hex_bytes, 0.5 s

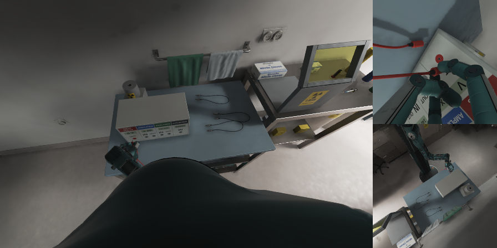R -312 757 309, -15 65 75, -13 -76 63, 21, tips 0 30 105, 13 7 150, -11 6 149. Base. Camera 842, 0 86 51, 100 0 0

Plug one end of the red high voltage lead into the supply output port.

7ED76D9658007E8812F4C800800800800800800800800800800800800
